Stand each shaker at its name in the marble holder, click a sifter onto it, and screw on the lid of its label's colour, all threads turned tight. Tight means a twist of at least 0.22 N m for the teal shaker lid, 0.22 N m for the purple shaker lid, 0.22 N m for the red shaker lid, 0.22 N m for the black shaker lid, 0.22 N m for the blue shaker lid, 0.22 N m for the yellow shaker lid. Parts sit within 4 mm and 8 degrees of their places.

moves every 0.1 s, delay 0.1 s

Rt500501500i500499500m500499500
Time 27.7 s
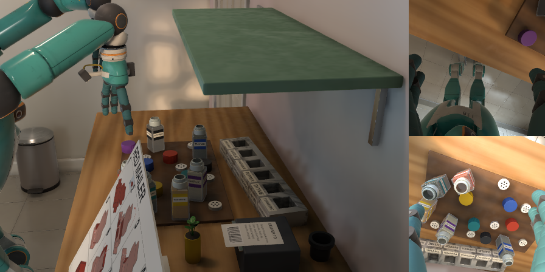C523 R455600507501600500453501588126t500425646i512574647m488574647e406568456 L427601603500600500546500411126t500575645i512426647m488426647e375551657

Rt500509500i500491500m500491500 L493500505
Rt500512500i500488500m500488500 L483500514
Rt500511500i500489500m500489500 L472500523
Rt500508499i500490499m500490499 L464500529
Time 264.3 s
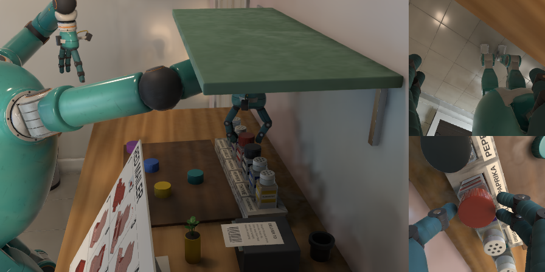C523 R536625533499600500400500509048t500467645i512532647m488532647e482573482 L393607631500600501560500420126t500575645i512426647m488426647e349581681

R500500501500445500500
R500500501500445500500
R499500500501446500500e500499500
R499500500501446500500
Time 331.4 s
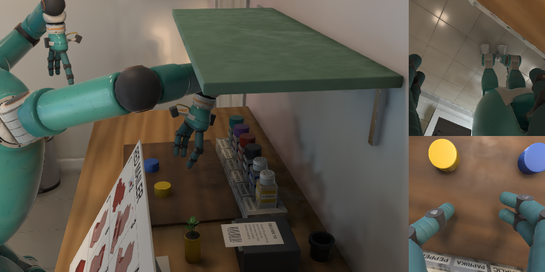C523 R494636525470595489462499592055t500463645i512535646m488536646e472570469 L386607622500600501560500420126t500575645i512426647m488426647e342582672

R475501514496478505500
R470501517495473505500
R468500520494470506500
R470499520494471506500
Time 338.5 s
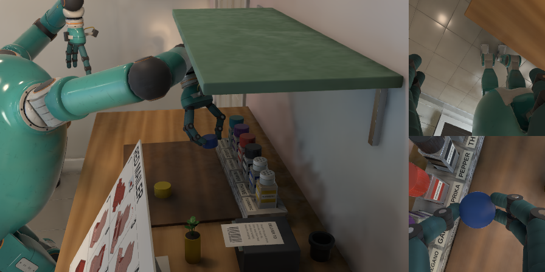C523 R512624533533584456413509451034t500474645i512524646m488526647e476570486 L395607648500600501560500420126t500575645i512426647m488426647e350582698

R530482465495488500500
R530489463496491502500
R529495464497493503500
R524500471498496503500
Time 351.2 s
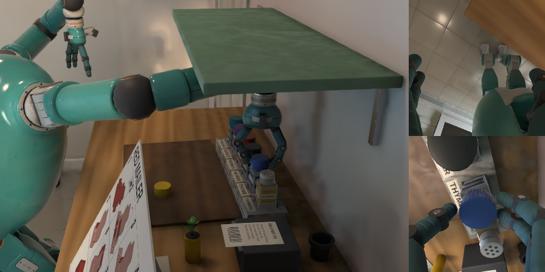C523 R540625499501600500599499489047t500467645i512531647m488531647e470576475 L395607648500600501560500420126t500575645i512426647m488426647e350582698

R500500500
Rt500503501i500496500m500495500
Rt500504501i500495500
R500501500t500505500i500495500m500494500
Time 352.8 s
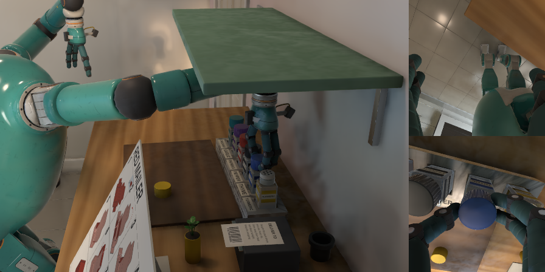C523 R540625499500600500531500405033t500474645i512524646m488525646e470576475 L395607648500600501560500420126t500575645i512426647m488426647e350582698

R500500501500555500500
R501500501500554501500
R501500501500555501500
R501500500500555500500
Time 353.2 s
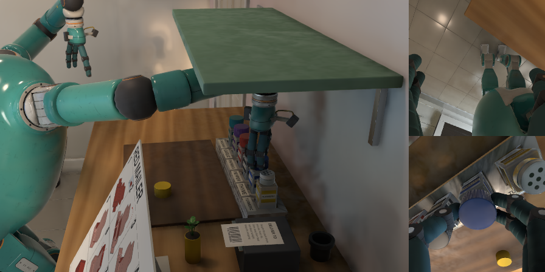C523 R540625499500600500452500412033t500474645i512524646m488525646e471576475 L395607648500600501560500420126t500575645i512426647m488426647e350582698

R500500500500555500500
R500500500500554500500
R500500500500554501500
R500500499500555501500
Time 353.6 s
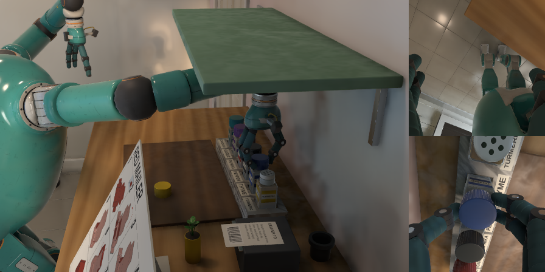C523 R541625499501600500403500475033t500474645i512524646m488525647e470576475 L395607648500600501560500420126t500575645i512426647m488426647e350582698

R500500499499555501500
R500500499499554500500
R500500500500555500500
R500500500500555501500
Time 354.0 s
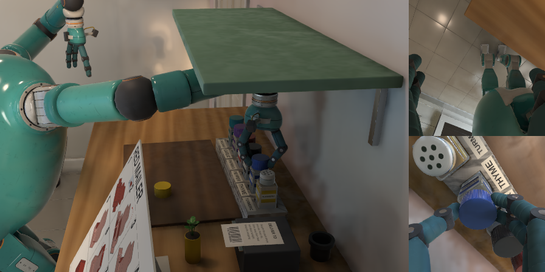C523 R541625498500600499416501554033t500474645i512524646m488525647e471577475 L395607648500600501560500420126t500575645i512426647m488426647e350582698

R500500500500554501500
R499500500499555500500
R499500500499555500500
R499500500500553501500e499497502
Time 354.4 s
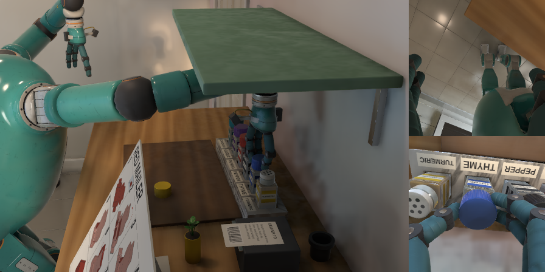C523 R540625498500600499482501598033t500474645i512524646m488525647e470577475 L395607648500600501560500420126t500575645i512426647m488426647e350582698

R500500500500542501500
R500500501500532500500
R500501500500525500500
R500500500500519500500
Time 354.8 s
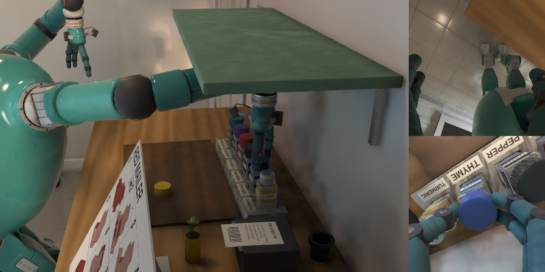C523 R540625498500600500534501594033t500474645i512524646m488525647e470576475 L395607648500600501560500420126t500575645i512426647m488426647e350581698

R500500500500511500500
R500500500500504500500
hold
hold
R501500500500507500500
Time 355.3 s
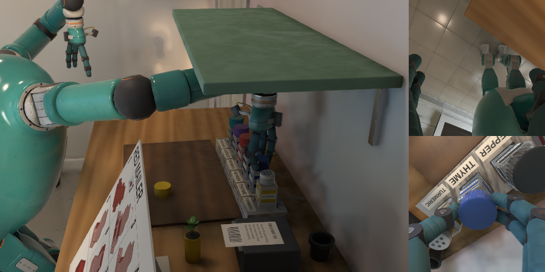C523 R540626498500600500550500587033t500474645i512524646m488525647e470576475 L395607648500600501560500420126t500575645i512426647m488426647e350582698

R501499500500512500500
R501499500500509500500
hold
R500499500500503500500
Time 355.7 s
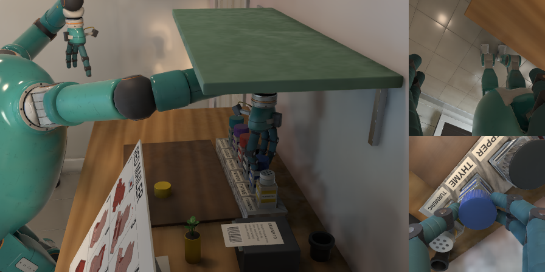C523 R540625498500600500558500582033t500474645i512523646m488525647e470576475 L395607648500600501560500420126t500575645i512426647m488426647e350582698

hold
hold
hold
R500498500500501500500t500525491i500480493m500478493
Rt500509497i500493498m500492498
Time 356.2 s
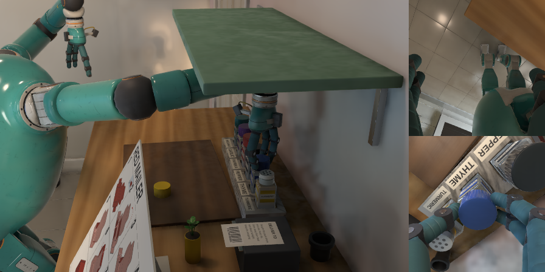C523 R540625498500600500559500581033t500474645i512523646m488525647e470576475 L395607648500600501560500420126t500575645i512426647m488426647e350581698

R500498500t500499500i500501500m500501500
Rt500498500i500502500m500502500
Rt500497500i500503500m500503500
Rt500497500i500504500m500503500
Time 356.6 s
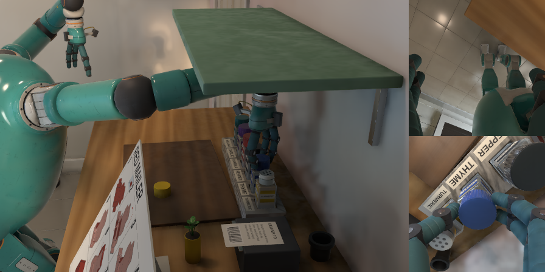C523 R540625498500600500559500581037t500472645i512525647m488527647e470576475 L395607648500600501560500420126t500575645i512426647m488426647e350581698

R500499500t500493500i500509500m500507500
R500500500500498500500t500495500i500507500
R500500500501490500500m500504500
R500500500501481499500
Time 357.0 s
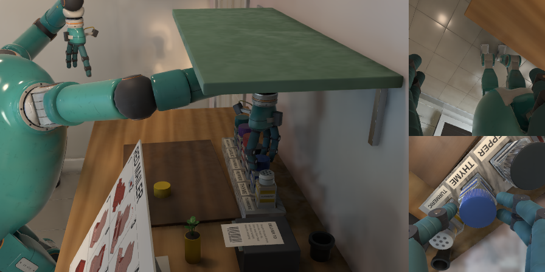C523 R540625498500600500558500581050t500466645i512533647m488533647e470576475 L395607648500600501560500420126t500575645i512426647m488426647e350581698

R500500499502472499500
R500500500503468499500
R499500500503473499500t500499501
R497501500502480499500
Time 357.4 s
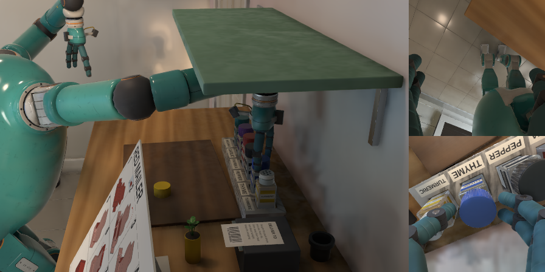C523 R540624498500600503524497597051t500465645i512534647m488534647e470576475 L395607648500600501560500420126t500575645i512426647m488426647e350581698

R494501500501486500500t500499500
R489501501500491500500i500501500
R481501500
R473502499500499501500
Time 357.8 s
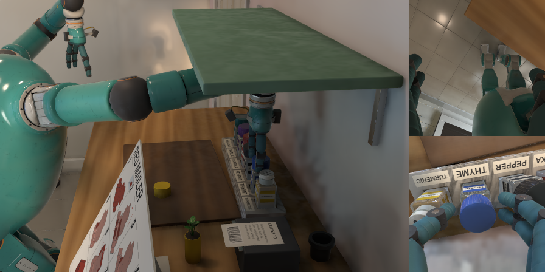C523 R538625498500600505501495600052t500464645i512534647m488534647e468576472 L395607648500600501560500420126t500575645i512426647m488426647e350582698

R466505497501500503500e478504479
R460509496501501505500e476507478
R455513497502503507500
R450515499502505510500
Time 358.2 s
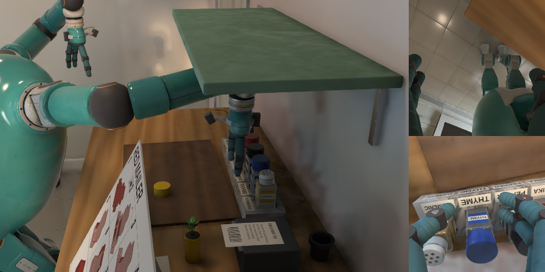C523 R524627498497600506501494600053t500464645i512534647m488534647e458577463 L395607648500600501560500420126t500575645i512426647m488426647e350581698

R448512504502505513500
R448509510501505516500
R451504514499504519500
R454501516498502521500e502501501
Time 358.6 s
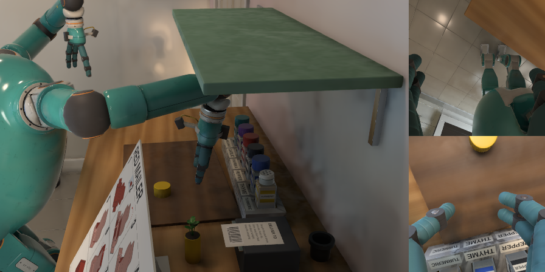C523 R501632500480598509510493599053t500464645i512534647m488534647e449579457 L395607648500600501560500420126t500575645i512426647m488426647e350581698

R463500513498499520500
R472502509498498518500
R483508506498498513500
R491512504499498507500
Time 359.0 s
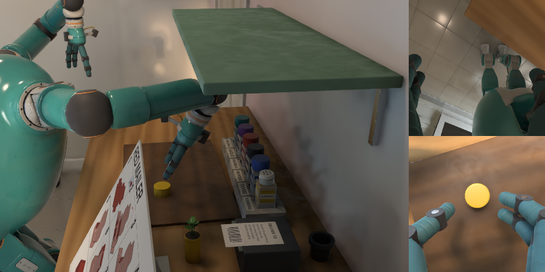C523 R483633505453588507511499599053t500464645i512534647m488534647e450578458 L395607648500600501560500420126t500575645i512426647m488426647e350582698

R496509501500499503500
hold
hold
hold
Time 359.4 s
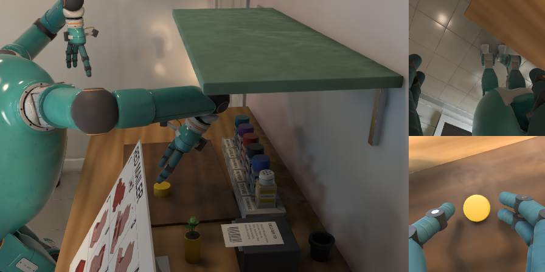C523 R481636506447585505510500600053t500464645i512534647m488534647e452578459 L395607648500600501560500420126t500575645i512426647m488426647e350581698

R499512499
R497523499
R497526499
R499522500500500500500
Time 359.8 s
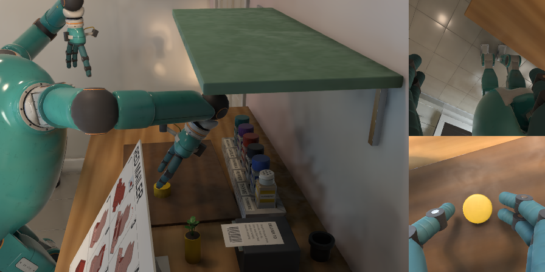C523 R480641506447585505510500600053t500464645i512534647m488534647e452578459 L395607648500600501560500420126t500575645i512426647m488426647e350582698

R500513500
hold
hold
hold
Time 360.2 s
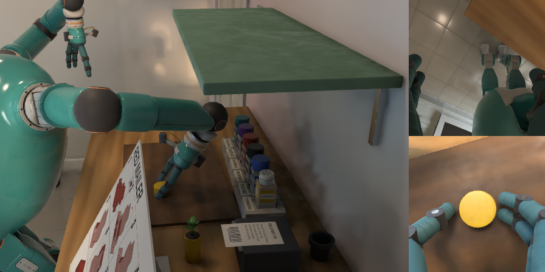C523 R480647505447585505510500600053t500464645i512534647m488534647e453578460 L395607648500600501560500420126t500575645i512426647m488426647e350582698

Rt500505500i500495500m500495500
hold
Rt500505500i500495500m500495500
Rt500505500i500495500m500494500
Rt500505500i500495500m500494500
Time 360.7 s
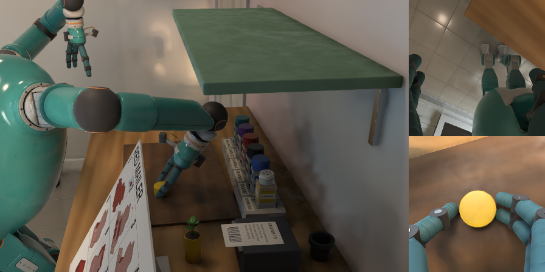C523 R480647505447585505510500600044t500469645i512530647m488530647e453578460 L395607648500600501560500420126t500575645i512426647m488426647e350582698

Rt500505500i500495500m500494500
Rt500499500i500495500m500499499
Rt500501500i500499500m500498499
Rt500514496i500491498m500489497
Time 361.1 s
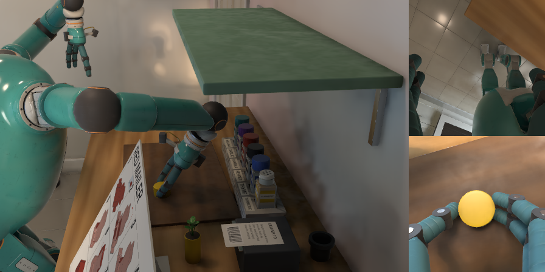C523 R480647506447585505510500600038t500471646i512526647m488526647e453578460 L395607648500600501560500420126t500575645i512426647m488426647e350582698

Rt500528490i500482494m500480494
Rt500535484i500475490m500473490
Rt500533485i500475490m500473490
R501495500500499500500i500474490m500471490
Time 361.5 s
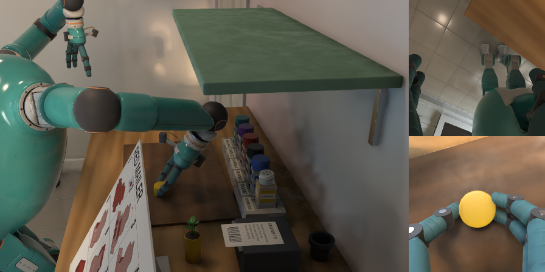C523 R480647505447585505510500600034t500474645i512525647m488526647e453578460 L395607648500600501560500420126t500575645i512426647m488426647e350582698

R501485500500498500500m500471489e498503498
R503480502500494499500
R508483504500488497500
R513488507499480495500
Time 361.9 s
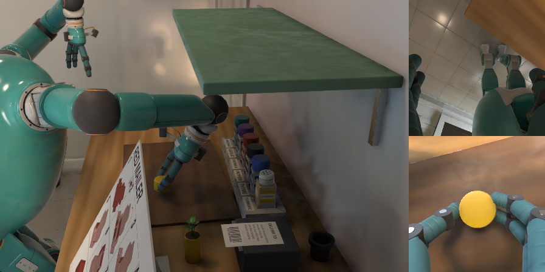C523 R480642506448585503506500600033t500474645i512524646m488525647e453578460 L395607648500600501560500420126t500575645i512426647m488426647e351582698

R518493509500472492500
R521495510501467491500
R522495509502464492500
R522494508503463493500
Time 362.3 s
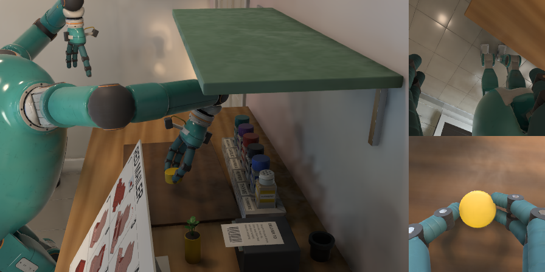C523 R488638509459590485467501594033t500474645i512524646m488525647e460577465 L395607648500600501560500420126t500575645i512426647m488426647e351582698

R522494506503463494500
R522492504503462496500
R520490501502462497500
R519488498501461498500
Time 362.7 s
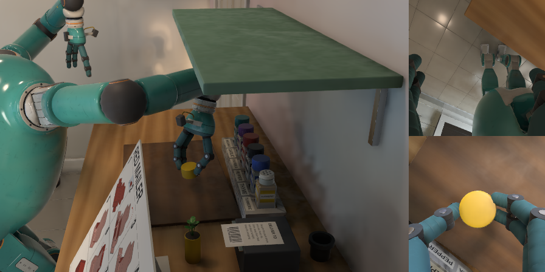C523 R497636511478593472426503568033t500474645i512524646m488525647e465576469 L395607648500600501560500420126t500575645i512426647m488426647e351582698

R518487495500461500500
R518486491499461500500
R518484488498462500500
R519484485496462500500e490503490
